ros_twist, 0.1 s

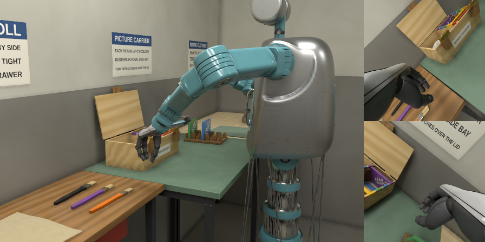R 530 -366 237, 1 13 -99, 100 -9 0, 17, tips 15 31 124, 21 63 126, 5 63 125. L 462 287 111, 6 -3 -100, -94 34 -7, 16, tips 15 -31 124, 21 -63 125, 4 -63 126. Base. Camera -2 1401 465, 29 -94 -18, -96 -29 1

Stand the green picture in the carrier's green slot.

right_twist: {linear: {x: -0.046, y: -0.252, z: -0.089}, angular: {x: 0.00, y: -0.14, z: 0.09}}
right_gripper: {position: 0.018}
right_thumb: {thumb_x: 0.000, thumb_y: 0.000, thumb_z: 0.000}
right_index: {index_x: 0.000, index_y: 0.000, index_z: 0.000}
right_middle: {middle_x: 0.000, middle_y: 0.000, middle_z: 0.000}
left_twist: {linear: {x: 0.000, y: 0.000, z: 0.000}, angular: {x: 0.00, y: 0.00, z: 0.00}}
left_gripper: {position: 0.017}
left_thumb: {thumb_x: 0.000, thumb_y: 0.000, thumb_z: 0.000}
left_index: {index_x: 0.000, index_y: 0.000, index_z: 0.000}
left_middle: {middle_x: 0.000, middle_y: 0.000, middle_z: 0.000}
cmd_vel: {linear: {x: 0.000, y: 0.000}, angular: {z: 0.00}}
